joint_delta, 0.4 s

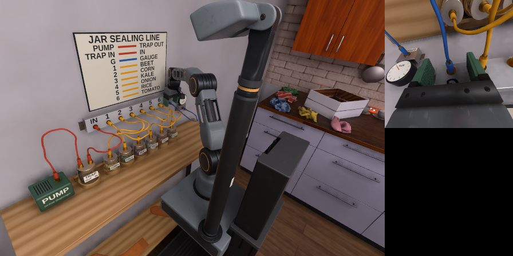R joints 26 32 73 4 67 -27, 568 -229 249, 15 0 -99, 0 100 0, 70. Torso joints 541. Base. Camera -214 551 757, 51 -68 -53, -76 -65 10

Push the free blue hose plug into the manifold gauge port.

R518414553504527483500 B500500500
